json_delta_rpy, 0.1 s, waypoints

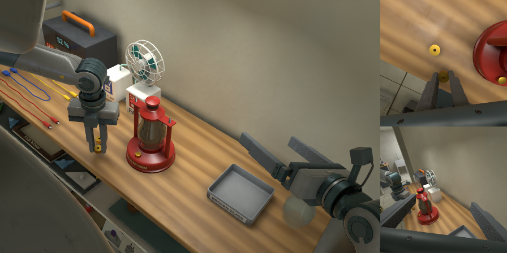R 571 -68 314, 42 87 -24, 82 -48 -30, 128. L 459 386 38, 0 0 -100, 63 -78 0, 23. Camera 44 -220 793, 61 42 -67, 64 -76 11

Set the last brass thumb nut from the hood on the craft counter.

{"right": {"position": {"x": -0.1, "y": 0.0, "z": 0.0}, "rotation": {"roll": 0.1, "pitch": 0.0, "yaw": 0.0}}, "left": {"position": {"x": -0.7, "y": -0.2, "z": -22.0}, "rotation": {"roll": 0.0, "pitch": -0.3, "yaw": 0.1}, "grip": 0.00}}
